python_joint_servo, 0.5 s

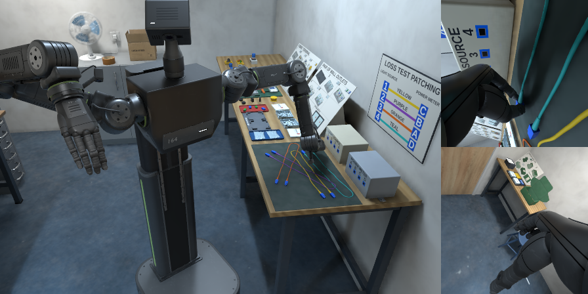R joints 33 123 0 121 -63 70 -153, 360 -348 482, 0 0 -100, 100 0 0, 81, tips 13 -10 103, 18 89 104, 3 90 105, -11 90 102, -24 88 86. L joints 56 94 -118 99 34 -76 96, 129 650 14, -68 24 -70, -32 -95 0, 0, tips 12 -31 104, 13 -50 106, 5 -37 56, -8 -33 51, -17 -33 46. Torso joints 759. Base. Camera 967 -453 836, -71 48 -52, 57 82 -1
right.servo_j([0.576, 2.151, -0.004, 2.116, -1.093, 1.218, -2.664])
right.gripper.move(0.081)
right.move_thumb(0.013, -0.010, 0.103)
right.move_index(0.018, 0.089, 0.104)
right.move_middle(0.003, 0.090, 0.105)
right.move_ring(-0.011, 0.090, 0.102)
right.move_little(-0.024, 0.088, 0.086)
left.servo_j([0.980, 1.637, -2.051, 1.725, 0.598, -1.324, 1.680])
left.gripper.move(0.000)
left.move_thumb(0.012, -0.031, 0.104)
left.move_index(0.013, -0.050, 0.106)
left.move_middle(0.005, -0.037, 0.056)
left.move_ring(-0.008, -0.033, 0.051)
left.move_little(-0.017, -0.033, 0.046)
torso.move(0.759)
base.move(0.000, 0.000, 0.000)

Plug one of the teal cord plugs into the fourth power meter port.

right.servo_j([0.575, 2.151, -0.003, 2.116, -1.093, 1.218, -2.664])
left.servo_j([0.985, 1.801, -1.942, 1.981, 0.365, -1.361, 1.500])
left.move_thumb(0.014, -0.038, 0.102)
left.move_index(0.014, -0.042, 0.103)
left.move_middle(0.005, -0.037, 0.054)
left.move_ring(-0.008, -0.033, 0.050)
left.move_little(-0.018, -0.034, 0.044)
